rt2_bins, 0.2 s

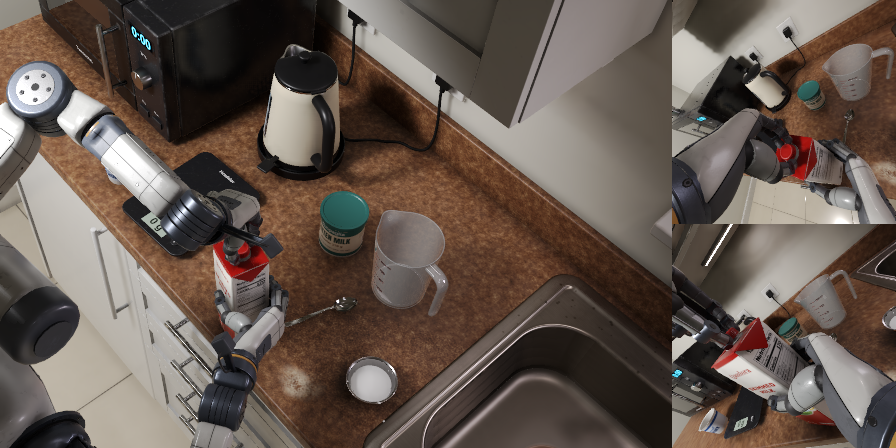R 454 21 133, 29 93 -20, 95 -30 -1, 61, tips 13 10 124, 21 85 125, 4 86 126, -12 88 122, -27 88 110. L 455 27 240, 4 2 -100, -89 -46 -4, 24, tips 15 -26 125, 24 -65 126, 6 -66 126, -10 -40 66, -22 -40 59. Camera 4 -556 1248, 46 41 -79, 74 -67 8

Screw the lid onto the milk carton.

0 128 128 128 128 128 128 132 128 128 128 128 128 128 128 128 128 128 128 128 128 128 128 128 128 128 128 128 128 238 128 126 128 128 130 128 128 132 128 128 128 128 128 128 128
